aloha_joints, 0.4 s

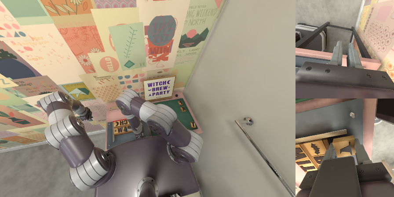R joints -45 55 26 108 -1 -9 136, 258 13 43, -1 -1 -100, -100 0 1, 49. L joints 28 61 18 73 0 28 -118, 468 409 84, 0 0 -100, 100 0 0, 17. Torso joints 884. Base. Head -12 54. Camera 14 -12 900, 57 -12 -81, -20 -98 0
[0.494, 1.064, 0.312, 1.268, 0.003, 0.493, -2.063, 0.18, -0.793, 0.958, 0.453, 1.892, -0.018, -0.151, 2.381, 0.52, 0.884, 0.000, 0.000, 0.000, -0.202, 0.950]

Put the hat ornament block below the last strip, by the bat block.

[0.493, 1.065, 0.313, 1.269, 0.003, 0.491, -2.062, 0.18, -0.782, 0.998, 0.468, 1.865, -0.017, -0.184, 2.368, 0.42, 0.884, 0.000, 0.000, 0.000, -0.202, 0.950]
